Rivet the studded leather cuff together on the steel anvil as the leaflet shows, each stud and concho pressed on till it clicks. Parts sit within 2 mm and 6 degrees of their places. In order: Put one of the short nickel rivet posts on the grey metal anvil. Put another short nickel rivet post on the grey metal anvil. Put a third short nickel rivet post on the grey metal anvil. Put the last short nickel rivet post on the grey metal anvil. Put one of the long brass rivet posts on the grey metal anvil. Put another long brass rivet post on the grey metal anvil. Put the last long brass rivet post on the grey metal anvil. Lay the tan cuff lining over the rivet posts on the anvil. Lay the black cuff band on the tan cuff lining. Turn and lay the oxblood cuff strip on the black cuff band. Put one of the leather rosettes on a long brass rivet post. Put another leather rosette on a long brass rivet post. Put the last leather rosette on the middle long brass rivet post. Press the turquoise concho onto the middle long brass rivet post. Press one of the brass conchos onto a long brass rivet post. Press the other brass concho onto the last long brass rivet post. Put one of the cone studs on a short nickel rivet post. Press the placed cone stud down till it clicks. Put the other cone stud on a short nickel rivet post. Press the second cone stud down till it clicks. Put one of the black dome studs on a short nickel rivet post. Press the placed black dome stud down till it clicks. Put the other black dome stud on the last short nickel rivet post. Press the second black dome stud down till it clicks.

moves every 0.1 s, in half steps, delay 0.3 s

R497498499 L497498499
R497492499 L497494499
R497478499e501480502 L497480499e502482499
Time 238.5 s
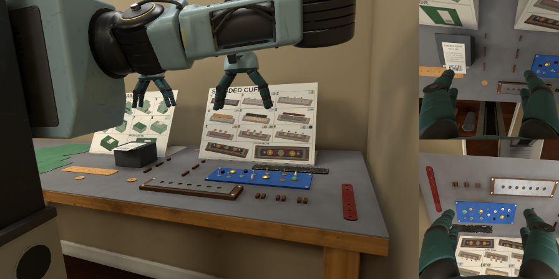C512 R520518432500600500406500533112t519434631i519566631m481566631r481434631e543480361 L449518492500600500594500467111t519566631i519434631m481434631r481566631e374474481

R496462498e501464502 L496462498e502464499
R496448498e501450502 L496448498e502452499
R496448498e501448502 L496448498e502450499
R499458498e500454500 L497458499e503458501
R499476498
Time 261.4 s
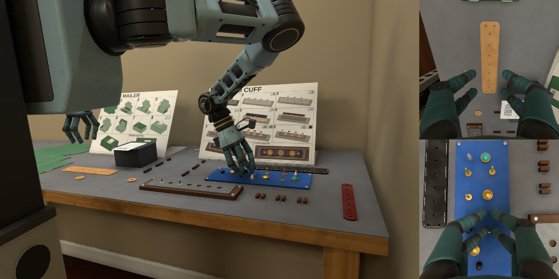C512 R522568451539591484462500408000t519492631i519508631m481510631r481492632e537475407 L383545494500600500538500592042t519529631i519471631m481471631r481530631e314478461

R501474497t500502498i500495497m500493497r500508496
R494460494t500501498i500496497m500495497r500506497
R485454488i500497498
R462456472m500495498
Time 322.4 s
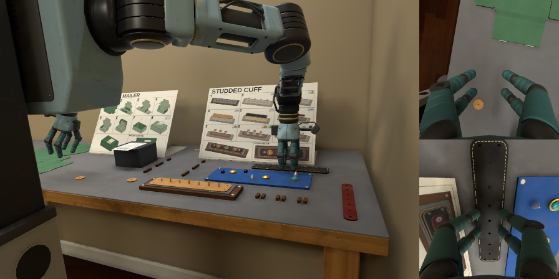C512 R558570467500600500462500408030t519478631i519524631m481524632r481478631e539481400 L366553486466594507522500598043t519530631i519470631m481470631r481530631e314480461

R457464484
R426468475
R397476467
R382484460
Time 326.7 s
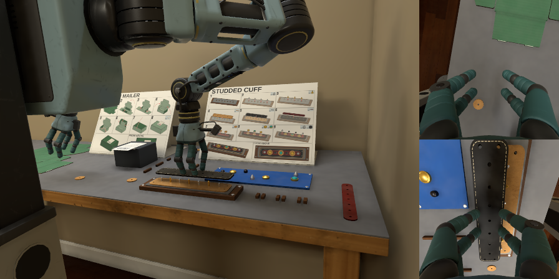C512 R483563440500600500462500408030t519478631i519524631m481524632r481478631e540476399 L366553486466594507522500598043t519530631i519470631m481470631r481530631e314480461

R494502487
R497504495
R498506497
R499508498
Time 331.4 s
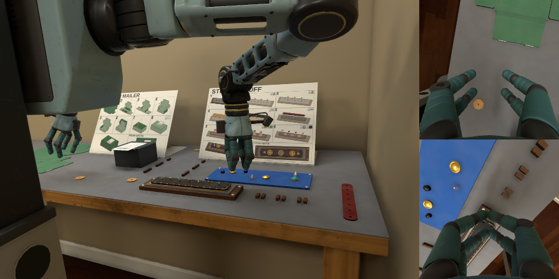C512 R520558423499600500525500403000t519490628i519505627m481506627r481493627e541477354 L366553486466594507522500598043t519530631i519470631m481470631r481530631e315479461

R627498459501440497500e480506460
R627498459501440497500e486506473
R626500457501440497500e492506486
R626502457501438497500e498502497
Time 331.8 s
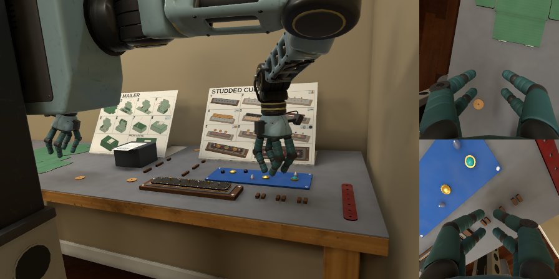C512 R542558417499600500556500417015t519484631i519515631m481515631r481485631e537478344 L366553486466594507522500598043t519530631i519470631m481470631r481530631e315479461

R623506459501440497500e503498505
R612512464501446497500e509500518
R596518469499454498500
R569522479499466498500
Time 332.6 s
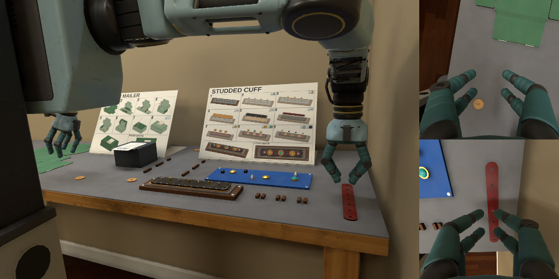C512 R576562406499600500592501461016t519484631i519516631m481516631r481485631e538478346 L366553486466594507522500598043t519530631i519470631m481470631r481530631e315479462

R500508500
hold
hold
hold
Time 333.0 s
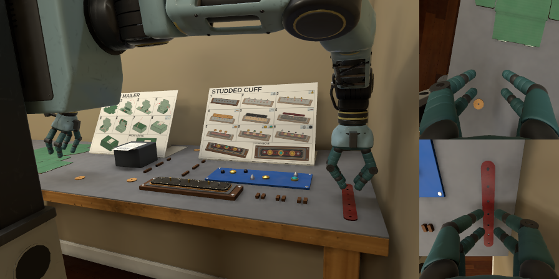C512 R577564405500600500593500462016t519484631i519516631m481516631r481485631e538478348 L366553486466594507522500598043t519530631i519470631m481470631r481530631e315479462

hold
R497498499
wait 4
R497498499
hold
hold
R494510499
R493520497
R493528497
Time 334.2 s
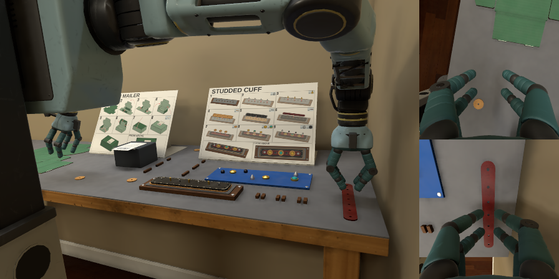C512 R577565406500600500593500462016t519484631i519516631m481516631r481485631e538478348 L366553486466594507522500598043t519530631i519470631m481470631r481530631e315479462

R495530496
R497524499502500499500
R499518498
R499512498
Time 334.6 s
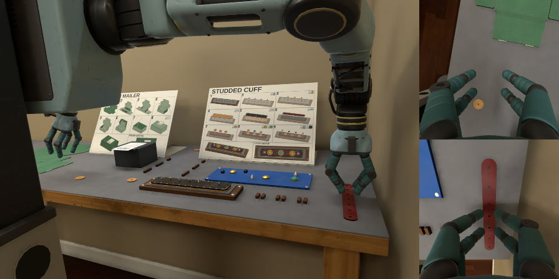C512 R577568405500600500593500462016t519484631i519516631m481516631r481485631e539477349 L366553486466594507522500598043t519530631i519470631m481470631r481530631e315479462

R499508498
R497504499
hold
hold
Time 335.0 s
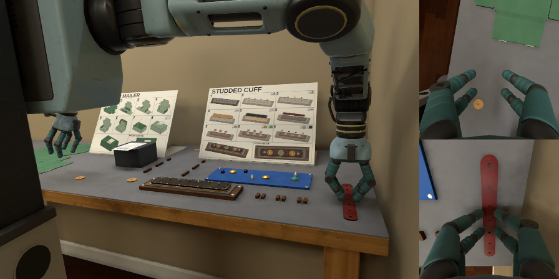C512 R577572405500600500593500462016t519484631i519516631m481516631r481485631e540477350 L366553486466594507522500598043t519530631i519470631m481470631r481530631e315479462

hold
hold
R499500498
hold
R499502498
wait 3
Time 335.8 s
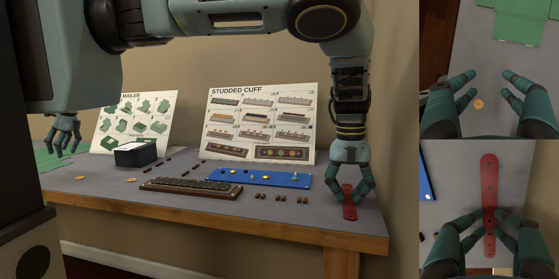C512 R576572405500600500593500462016t519484631i519516631m481516631r481484631e540477351 L366553486466594507522500598043t519530631i519470631m481470631r481530631e315479462

hold
Rt500505500i500495500m500495500r500505500
hold
Rt500505500m500495500
Rt500505500i500495500m500495500r500505500
Rt500501500i500499500m500499500r500501500
Rt500504498i500494497m500494497r500506497
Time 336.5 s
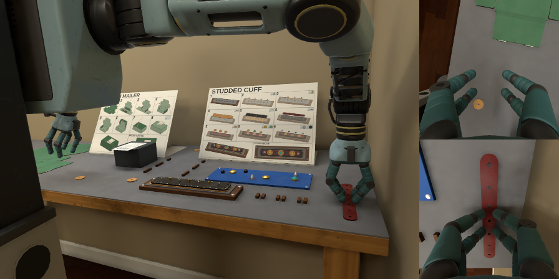C512 R576572405500600500593500462008t519488632i519513632m481513632r481488631e540477351 L366553486466594507522500598043t519530631i519470631m481470631r481530631e315479462

Rt500507496i500489495m500489495r500511495
Rt500509496i500486494m500486494r500513494
R499500498
R499498498
R499492498
R499482498
R499472498
R499462498
R491458501500504500500
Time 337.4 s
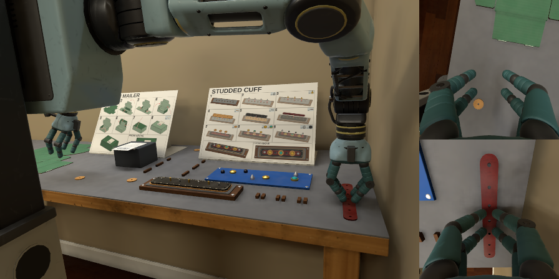C512 R577571405500600500593500462008t519488631i519513631m481513631r481488631e539477350 L367553486466594507522500598043t519530631i519470631m481470631r481530631e315479462

R479458508500510500500
R451462516500524500500
R416466531500540500500
R386474540500554500500
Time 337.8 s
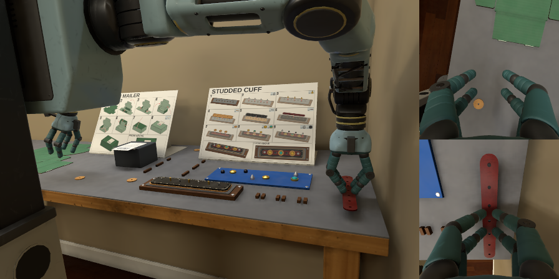C512 R576565406500600500592500460008t519488631i519513631m481513631r481488631e538477347 L366553486466594507522500598043t519530631i519470631m481470631r481530631e315479462

R370484547501562502500
R362492550499564503500
R360498551501566502500
R360500551501566502500
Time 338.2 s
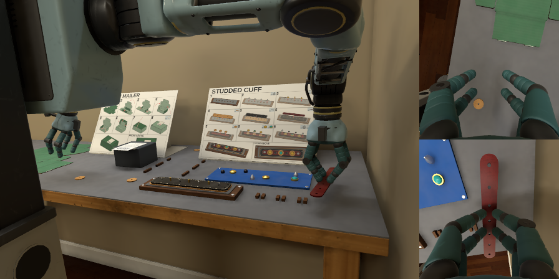C512 R560560412501600500578499438008t519488631i519513631m481513631r481488631e537477344 L366553486466594507522500598043t519530631i519470631m481470631r481530631e315479462

R360500551501566502500
R360500551501566502500
R359500549499568503500
R361500548499568503500
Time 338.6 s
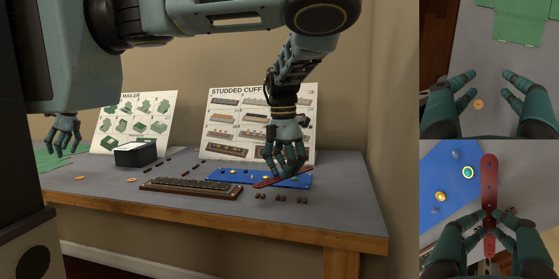C512 R534560422501600500546500411008t519488631i519513631m481513631r481488631e539476349 L366553486466594507522500598043t519530631i519470631m481470631r481530631e315479462

R362498550501568502500
R362500550501566502500e516500629
R362500550501566502500e506500640
R370500547501564502500
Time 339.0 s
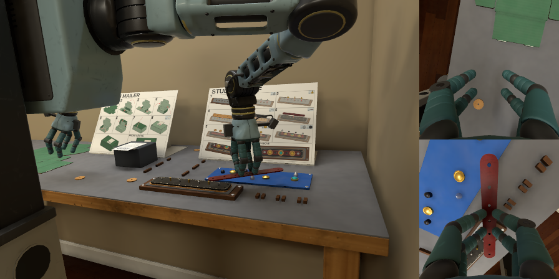C512 R511560430501600500509500400008t519488631i519513631m481513631r481488631e543477365 L366553486466594507522500598043t519530631i519470631m481470631r481530631e315479462

R382500542501558502500
R403500534501546502500
R429502522501534502500
R456506513501522502500
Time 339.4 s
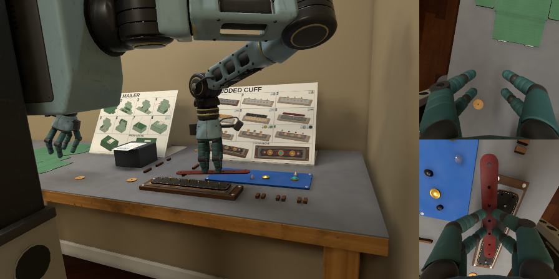C512 R490560438501600500474500403008t519488631i519513631m481513631r481488631e543477388 L366553486466594507522500598043t519530631i519470631m481470631r481530631e315479461

R478510506
R492512502
hold
R501506497
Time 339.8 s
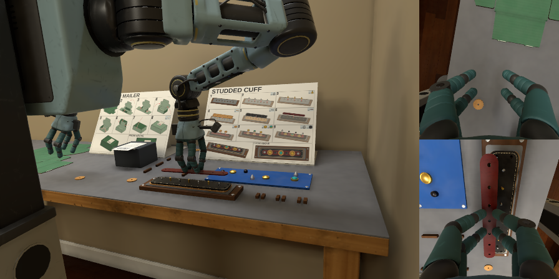C512 R483561440501600500462500407008t519488631i519513631m481513631r481488631e540479398 L366553486466594507522500598043t519530631i519470631m481470631r481530631e315479461

hold
hold
hold
hold
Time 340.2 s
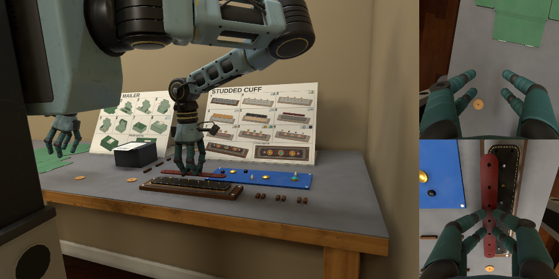C512 R483563441500600500462500407008t519488631i519513631m481513631r481488631e540480398 L366553486466594507522500598043t519530631i519470631m481470631r481530631e315479461

hold
R502500499
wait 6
R498500492
R495500484
R493500476
R490500473
R490500476
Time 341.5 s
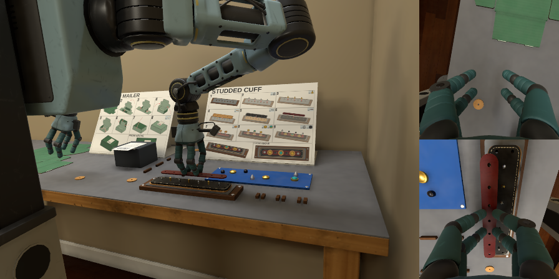C512 R483563440500600500462500407008t519488631i519513631m481513631r481488631e540480398 L366553486466594507522500598043t519530631i519470631m481470631r481530631e315479461

R492502479
R493502485
R496504490
R499504494
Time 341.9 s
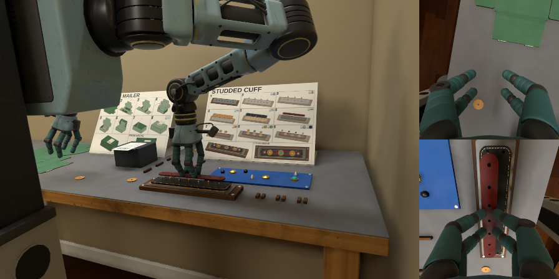C512 R481563436500600500462500407008t519488631i519513631m481513631r481488631e541480397 L366553486466594507522500598043t519530631i519470631m481470631r481530631e315479461

R500506496
R501506497
R499508498
R500508500
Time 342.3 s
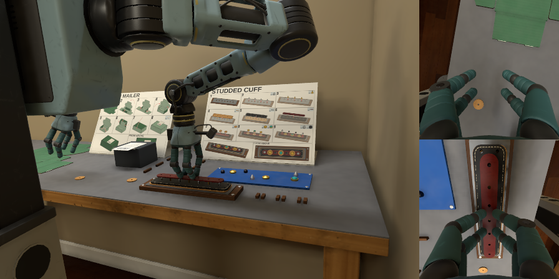C512 R481564435500600500462500407008t519488631i519513631m481513631r481488631e541481396 L366553486466594507522500598043t519530631i519470631m481470631r481530631e315479461

R500510500
R500508500
R499508498
hold
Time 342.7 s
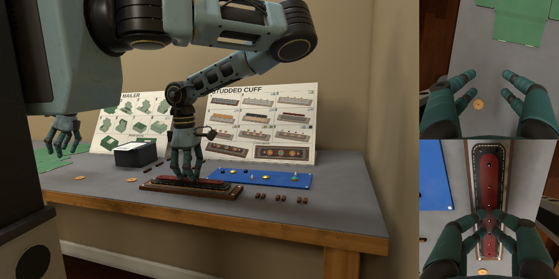C512 R481565435500600500462500407008t519488631i519513631m481513631r481488631e540482397 L366553486466594507522500598043t519530631i519470631m481470631r481530631e315479461

R501502497
hold
hold
hold
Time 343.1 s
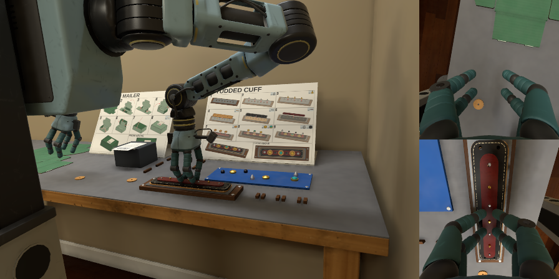C512 R481566435500600500462500407008t519488631i519513631m481513631r481488631e540482397 L366553486466594507522500598043t519530631i519470631m481470631r481530631e315479461

hold
Rt500505497i500491496m500491496r500509496
Rt500499499i500499498m500499498r500500498
Rt500494500i500505500m500505500r500494500
Rt500493500i500506500m500506500r500494500
Rt500495501r500494501
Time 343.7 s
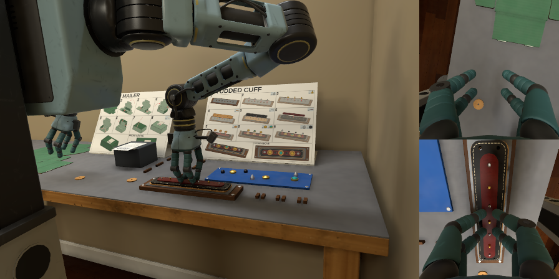C512 R481566435500600500462500407008t519488630i519513631m481513631r481488631e540482397 L366553486466594507522500598043t519530631i519470631m481470631r481530631e315479461

Rr500497500
R499496498i500501500m500501500r500499500
R499492498
R499478498
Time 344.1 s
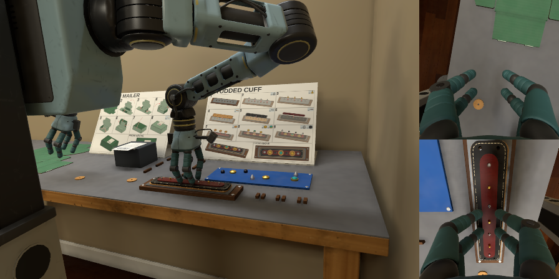C512 R481566435500600500462500407020t519482631i519518631m481518631r481482631e540482397 L366553486466594507522500598043t519530631i519470631m481470631r481530631e315479461

R497468499499500498500
R484468508498500497500
R464474518496500493500e477490561
R431482537493500485500e446498615
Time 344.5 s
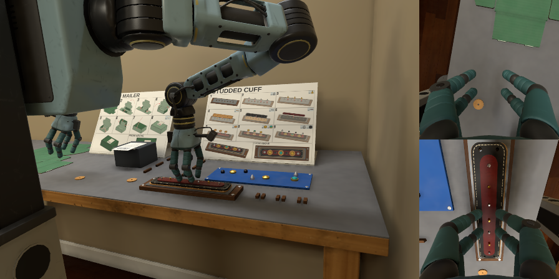C512 R481563435501600500462500407021t519482631i519518631m481518631r481482631e541481396 L366553486466594507522500598043t519530631i519470631m481470631r481530631e315479461

R401488554492500479500e411502653
R380492564490500476500
R370492568490500476500
R368494567491500475500
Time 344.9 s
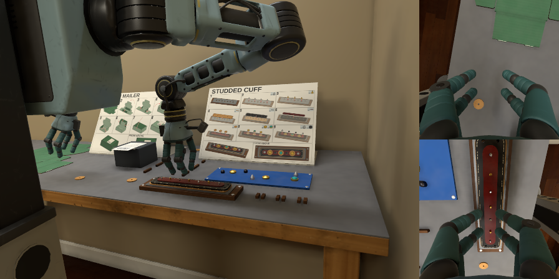C512 R472560440507600497462500407021t519482631i519518631m481518631r481482631e533480412 L366553486466594507522500598043t519530631i519470631m481470631r481530631e315479461

R370496564493500476500
R380504557494500478500
R397508550494500483500
R425514534494500487500
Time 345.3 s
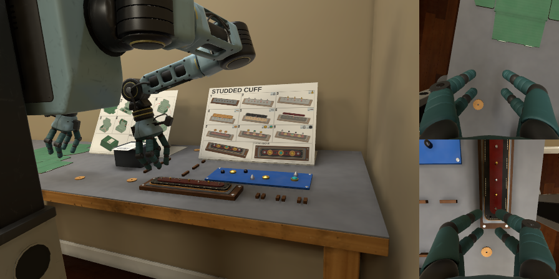C512 R451559452522597490462500408021t519482631i519518631m481518631r481482631e509483435 L366553486466594507522500598043t519530631i519470631m481470631r481530631e315479461

R453516522
R479520511
R493518504502498499500
R500514500
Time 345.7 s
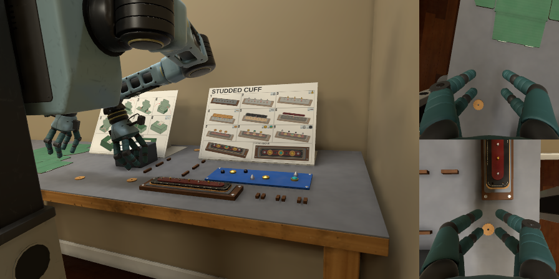C512 R437561459531594486462499408021t519482631i519518631m481518631r481482631e488487442 L366553486466594507522500598043t519530631i519470631m481470631r481530631e315479461

R501510497
hold
hold
hold
